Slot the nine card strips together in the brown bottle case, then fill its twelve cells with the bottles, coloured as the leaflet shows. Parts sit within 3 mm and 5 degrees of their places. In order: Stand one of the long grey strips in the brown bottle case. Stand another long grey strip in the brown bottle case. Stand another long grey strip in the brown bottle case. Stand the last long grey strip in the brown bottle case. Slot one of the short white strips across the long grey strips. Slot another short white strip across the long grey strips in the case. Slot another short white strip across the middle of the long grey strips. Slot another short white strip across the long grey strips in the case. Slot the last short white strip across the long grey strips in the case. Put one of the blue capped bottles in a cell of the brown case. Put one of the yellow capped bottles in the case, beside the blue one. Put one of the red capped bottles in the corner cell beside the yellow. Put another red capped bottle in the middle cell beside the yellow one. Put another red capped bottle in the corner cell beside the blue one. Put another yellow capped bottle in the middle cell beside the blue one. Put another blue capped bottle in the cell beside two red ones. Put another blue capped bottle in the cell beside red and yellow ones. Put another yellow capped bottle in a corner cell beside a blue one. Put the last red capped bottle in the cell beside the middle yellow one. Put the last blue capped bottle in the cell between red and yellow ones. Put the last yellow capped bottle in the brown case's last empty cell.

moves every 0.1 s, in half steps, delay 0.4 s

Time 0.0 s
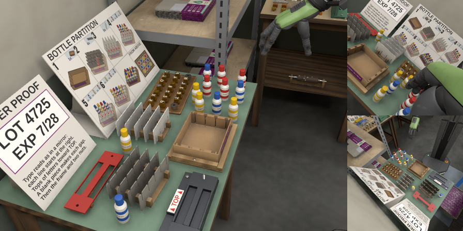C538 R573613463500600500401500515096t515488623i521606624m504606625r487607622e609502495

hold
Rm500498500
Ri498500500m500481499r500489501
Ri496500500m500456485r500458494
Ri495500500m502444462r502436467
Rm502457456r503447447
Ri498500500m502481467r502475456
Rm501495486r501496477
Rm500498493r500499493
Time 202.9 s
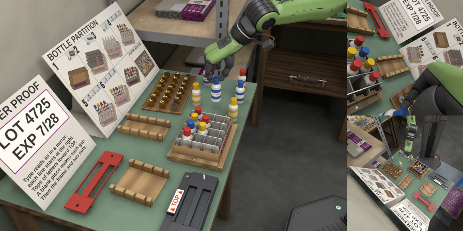C538 R525633464495598521401499483005t515533624i516562625m506545563r490542556e620584488

R489522463498490500500
R495524482500494500500
hold
hold
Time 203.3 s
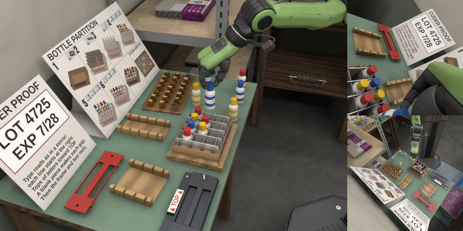C538 R520629448492598520405499469005t515533624i516562625m506545563r490543556e615587475

hold
R500506498500500500500
R500512500
R500516500500498500500
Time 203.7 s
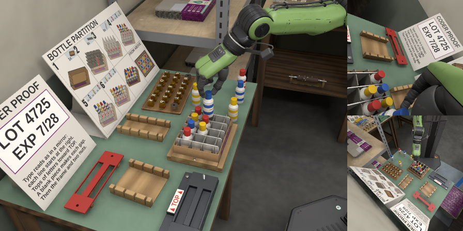C538 R519633445492598519406499465005t515533624i516562625m506545563r490543556e613588471

R502518500
R502524500
R500532500500498500500
R500542500
R500548500500498500500
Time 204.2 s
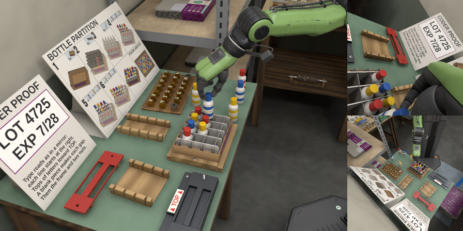C538 R518635445492598519406499465005t515533624i516562625m506545563r490543556e613588471

R500544500500498500500
R500534500
R500518500
hold
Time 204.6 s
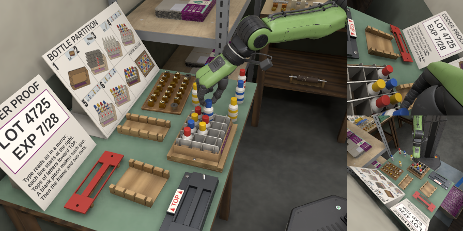C538 R519641445492598519407499464005t515533624i516562625m506545563r490543556e614588470

hold
Rt502508498i501492498
Rt500503499i500497499
Rt500499500i500501500
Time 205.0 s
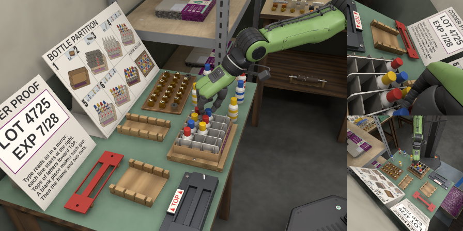C538 R519648445491598519407499463005t515533624i516562625m506545563r490543556e613588469

Rt500498500i500502500
Rt500497500i500503500
hold
Rt500498500m500500501r500500501
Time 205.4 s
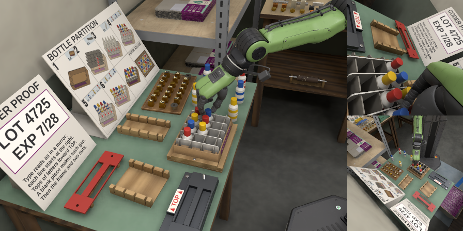C538 R519648445491598519407499463006t516533624i516562625m506545563r490543556e613588469

Rt500498500m500499505r500498505
Ri499500500m500499506r500497506
Rm500500506r500497507
Rm500500502r500499506
Rm500500502
Rm500500502
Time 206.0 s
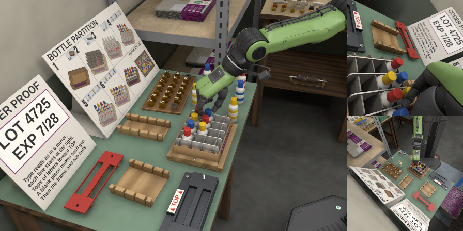C538 R519648445491598519407499463011t515529624i516566625m506545564r490542557e613588469

R500496500
R502476504500502500500m500500502
R501456512500506500500m500500502
R502448532500512502500
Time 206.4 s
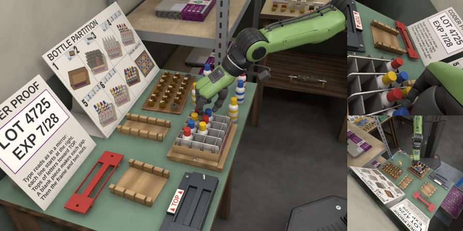C538 R519648445491598519407499463012t515528624i515566625m507545569r490540565e613588469

R502452554500518502500t500497500i500502500m500500502
R504466577498526500500
R505482593498532498500
R505496599498536496500m499499501
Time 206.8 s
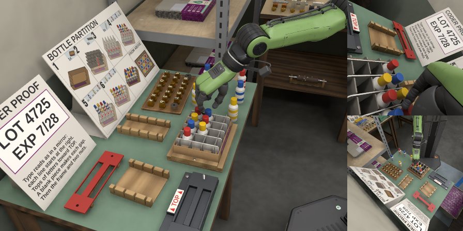C538 R519644446492598519406499465012t515528624i515566625m507544572r490540565e614588470

R505504599498538496500
R503508594498538498500
R503508590498538498500
R504508588498538498500
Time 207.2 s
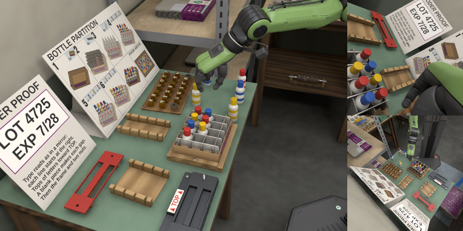C538 R520637460495598519402499481015t515525624i515568625m507544573r490540565e615586482

R504508587498538498500
R506508589500540498500
R506508589500540500500
R504508588502536502500
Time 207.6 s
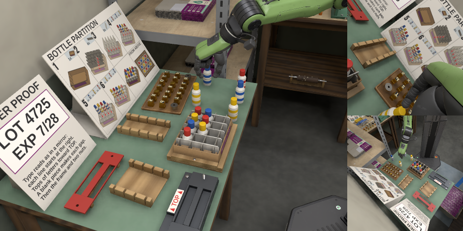C538 R521638479502598518400501508015t515525624i515568625m506543574r490540565e614581493

R506508585502534502500
R505506575502530502500
R504504558502524500500
R501500536502514500500
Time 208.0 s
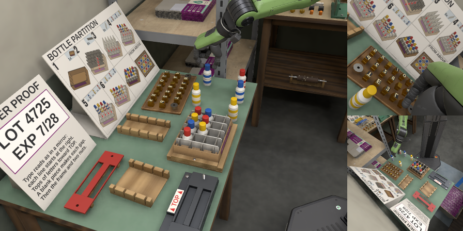C538 R522640497508599515406502535015t515525624i515568625m506543574r490540565e612577501

hold
hold
hold
R502510500500492500500
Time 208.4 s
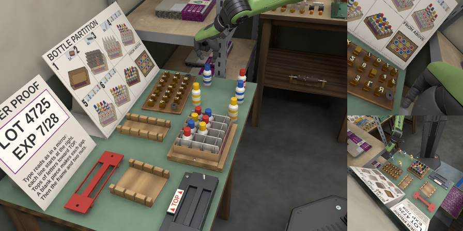C538 R523642512510599514416500554015t515525624i515568625m506543574r490540565e609574505

R502524500500486500500
R502536500500484500500
R500536498500484500500
R500530498500486500500
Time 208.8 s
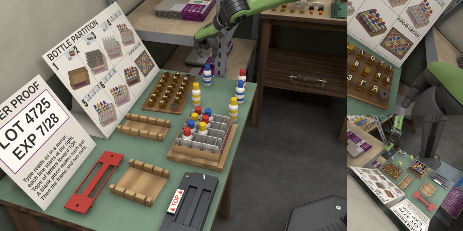C538 R523642514510598514417500556015t515525624i515568625m506543574r490540565e609573506

R500520500500490500500
R500510500
hold
hold
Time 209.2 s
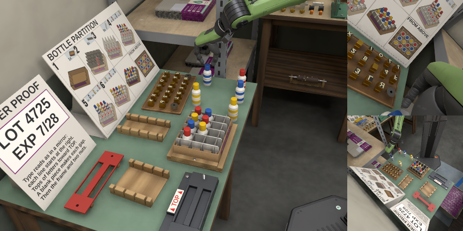C538 R523648514509598515412500547015t515525624i515568625m506543574r490540565e610574505

Rt500504500i500496500
Rt500505500i500495500
Rt500505500i500495500
Rt500505500i500495500
Rt500504500i500495500
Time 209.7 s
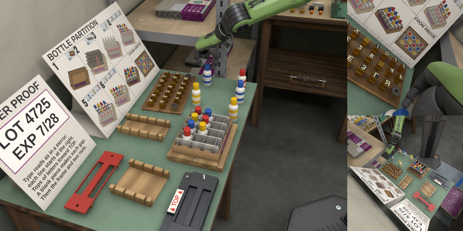C538 R523651514508598516410500543015t515525624i515568625m506543574r490540565e610575504

Rt500502500i500494500
Rt500503499i500496499
Rt501508497i502492497m500500498r500501498
Rt501513496i502489496m501500497r500500497
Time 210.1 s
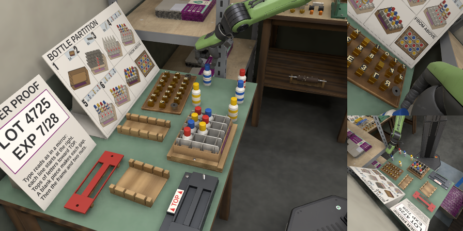C538 R523651514508598516410500543008t515530624i515563626m506543574r490540565e610575504

Ri502490496
Ri501489497m500500497r500500497
Rm500500497r500500497
Rm500500497
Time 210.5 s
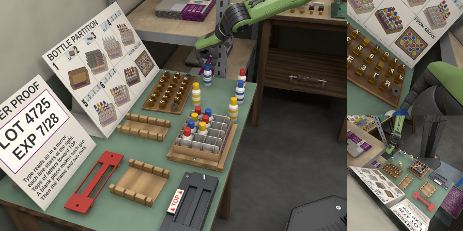C538 R523651514508598516410500544006t515531624i516561626m506543574r490540565e610575504

R500498500i502489496m500500497r500501497
R500486500500506500500
R500468500500512500500m500500497r500501497
R500448498500520500500
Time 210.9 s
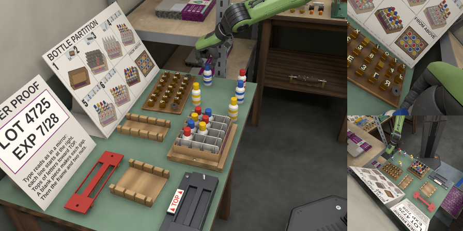C538 R523651514508598516410500543005t515532624i515561626m506544570r490540561e610575504

R499434492502522500500m500500497r500501498
R496430472
R494434451502500500500
R491448431500484500500m500501498r500501499
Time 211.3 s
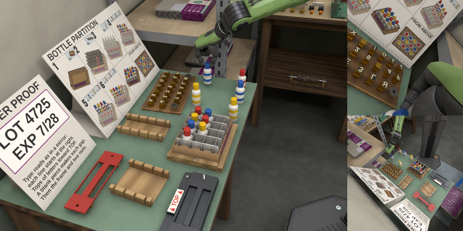C538 R523648514508598515412500547005t515532624i516560625m507544567r490541558e610574505

R488464419498470500500
R488478413498464500500
R488486415500462500500
R488488415500462500500
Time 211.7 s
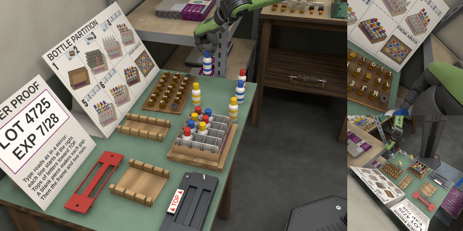C538 R522634509509598515416499555005t515532624i516560625m507544564r490542556e610573507

R486488411500462500500
R487488405500462500500
R487488401500464500500
R487486397498464502500
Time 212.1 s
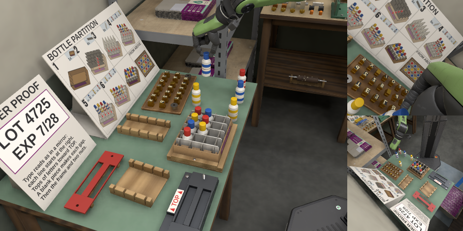C538 R520629492506598517406500534006t515532624i516560625m507545563r490543555e610576502

R488484395498464502500
R486484393500464502500
R486484389500464500500
R486486389500464500500
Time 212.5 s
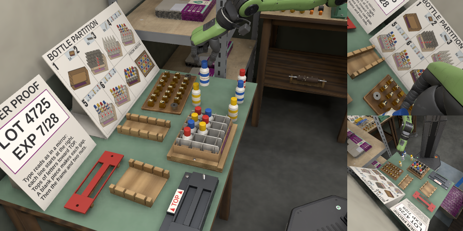C538 R517626474501598518400500508006t515532624i516560625m507545563r490543555e610581491

R486490389500464500500
R486500393500466502500
R487512399498470500500
R490530419498476500500
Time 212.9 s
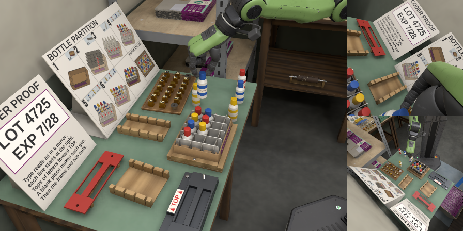C538 R514623452496598517402499482006t515532624i516560625m507545563r490543555e608586476

R492546441500482500500t502512497
R496550466
R501540484498496500500
R502524494
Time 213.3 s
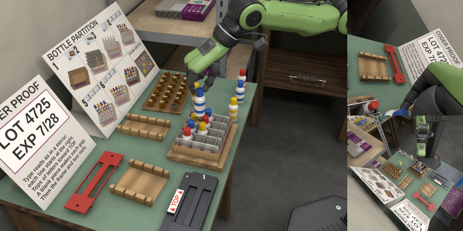C538 R511622431492598516409499459006t515532624i516560625m507545563r490543555e604587460

hold
hold
hold
R500502500502498500500
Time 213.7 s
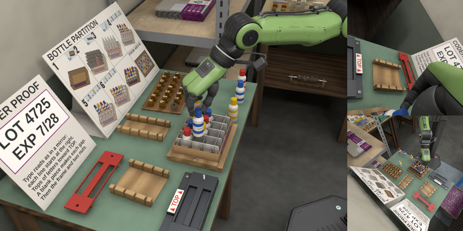C538 R510631423491598515412499452006t515532624i516561625m507545562r490543555e603586454

R500506500
R500512500502498498500
R500516500
R500522500
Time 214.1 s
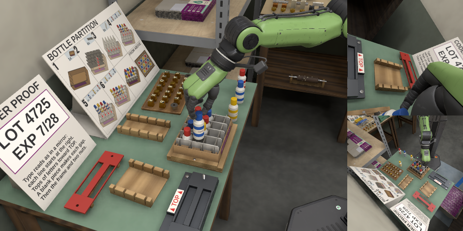C538 R510633422490599514413499452006t516532624i516561625m507545562r490543555e604586453

R500528500
R500540500
R500550500
R500548500
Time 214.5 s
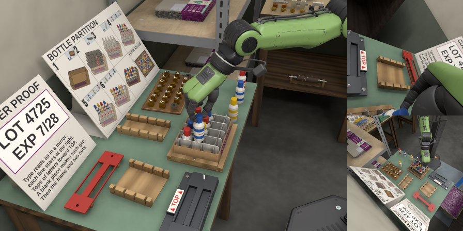C538 R510635423491598515413500450006t516532624i516561625m507545562r490543555e603586453

R500540500
R500522500500498502500
hold
hold
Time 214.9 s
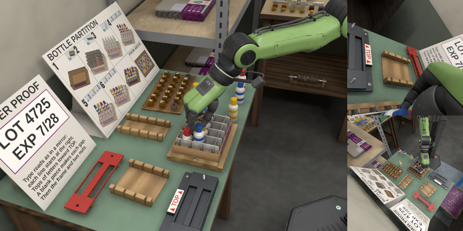C538 R510644423491598515413500450006t516532624i516561625m507545562r490543555e603586453

hold
Rt501509498i501492498
Rt500503499i500497499
Rt500499500i500501500
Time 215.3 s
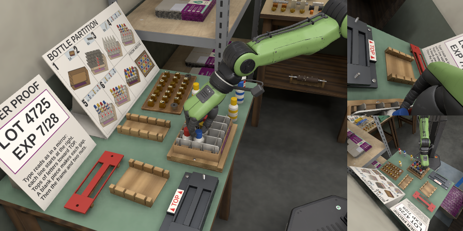C538 R510648423490598516413499450006t516532624i516561625m507545562r490543555e602586453

Rt500498500i500502500
Rt500497500i500503500
Rt500497500
Rt500498500i500502500m500500501r500500501
Rm500499503r500499503
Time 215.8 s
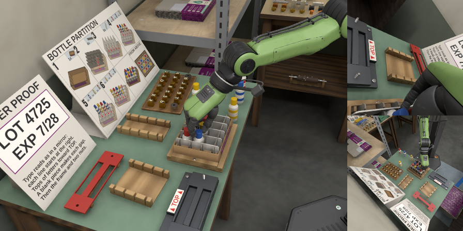C538 R510648423490598516413499450008t515531624i516562626m507545562r490543555e602586453

Rm500499506r500499505
Rm500500505r500499505
Rm500500503r500499505
Rm500498504r500499505
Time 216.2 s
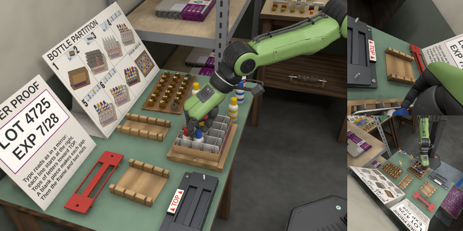C538 R510648423490598516413499450012t515528624i516565626m507545563r490543556e602586453

Rm500498504r500499504
R500496500i499500500r500499503
R504476504500502500500m500500502
R509456511t500498500i500503500m500501502
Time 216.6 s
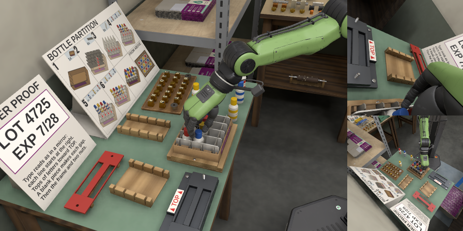C538 R510648423490598516413499450012t515528624i516565626m507544568r490541562e602586453

R520448526500504500500i500503500
R531456540500508502500t500498500
R546472559502510502500m499501501
R557488574504510502500
